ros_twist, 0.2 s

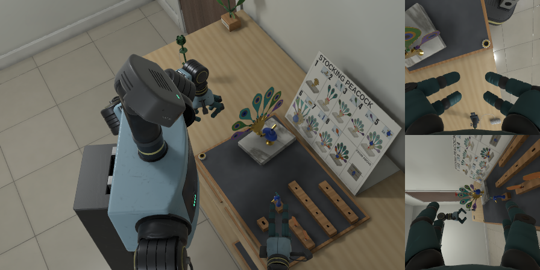R 326 61 216, 11 97 -20, 4 -21 -98, 112, tips 19 -66 131, 19 66 131, -19 66 131, -19 -66 131. L 90 526 161, 2 -2 -100, -98 -22 -1, 35, tips 19 26 110, 19 -26 110, -19 -26 110, -19 26 110. Base. Camera 310 -729 1669, -12 61 -78, 99 2 -14

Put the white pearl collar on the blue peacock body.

right_twist: {linear: {x: 0.000, y: 0.000, z: 0.000}, angular: {x: 0.00, y: 0.00, z: 0.00}}
right_gripper: {position: 0.112}
right_thumb: {thumb_x: 0.000, thumb_y: 0.000, thumb_z: 0.000}
right_index: {index_x: 0.000, index_y: 0.000, index_z: 0.000}
right_middle: {middle_x: 0.000, middle_y: 0.000, middle_z: 0.000}
right_ring: {ring_x: 0.000, ring_y: 0.000, ring_z: 0.000}
left_twist: {linear: {x: -0.071, y: -0.088, z: -0.198}, angular: {x: 0.06, y: 0.04, z: -0.10}}
left_gripper: {position: 0.035}
left_thumb: {thumb_x: 0.000, thumb_y: 0.000, thumb_z: 0.000}
left_index: {index_x: 0.000, index_y: 0.000, index_z: 0.000}
left_middle: {middle_x: 0.000, middle_y: 0.000, middle_z: 0.000}
left_ring: {ring_x: 0.000, ring_y: 0.000, ring_z: 0.000}
cmd_vel: {linear: {x: 0.000, y: 0.000}, angular: {z: 0.00}}
